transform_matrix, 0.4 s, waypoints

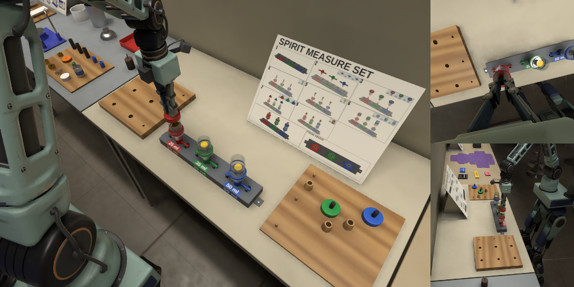R 455 153 1032, 0 -1 -100, -13 -99 1, 10. Base. Camera 72 -305 1587, 48 39 -78, 56 -83 -6
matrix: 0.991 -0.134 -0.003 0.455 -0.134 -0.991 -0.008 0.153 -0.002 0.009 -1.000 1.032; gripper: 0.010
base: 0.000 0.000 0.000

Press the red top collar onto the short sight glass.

matrix: 0.991 -0.131 0.007 0.455 -0.131 -0.991 -0.005 0.153 0.007 0.004 -1.000 1.026; gripper: 0.000
